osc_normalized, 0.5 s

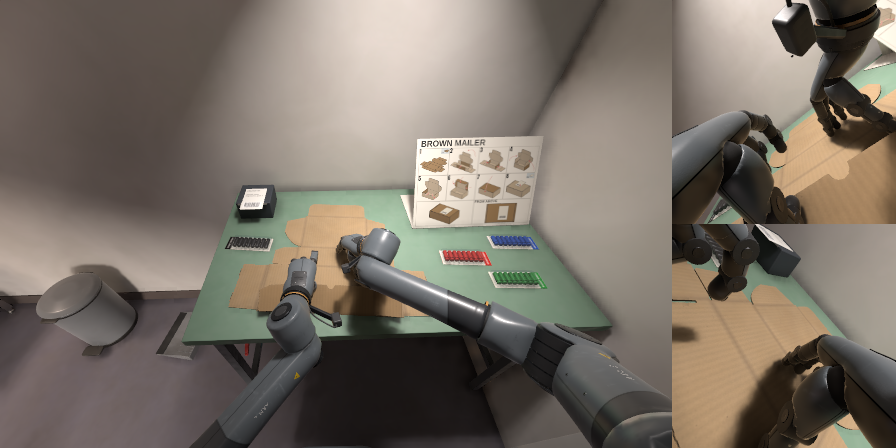R 608 -49 15, 5 1 -100, 91 41 5, 96, tips 17 -16 120, 29 106 123, 6 109 124, -18 107 121. L 530 64 60, 50 -1 -86, -86 1 -50, 33, tips 17 -14 111, 27 -82 114, 6 -44 75, -13 -40 67. Base. Head -1 45. Camera 127 -1 654, 71 -1 -70, -1 -100 0

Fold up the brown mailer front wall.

[0.000, 0.006, 0.003, 0.004, -0.004, 0.000, -0.93, -0.014, -0.001, -0.003, 0.000, 0.000, 0.000, 0.000, -0.006, -0.002, 0.000, 0.000, 0.000, -0.253, 0.004, 0.156, 0.009, 0.006, -0.005, 0.21, 0.002, 0.007, 0.004, 0.000, 0.000, 0.000, 0.000, 0.000, 0.000, 0.000, 0.000, 0.000, 0.000, 0.000, 0.000, 0.000, 0.000]
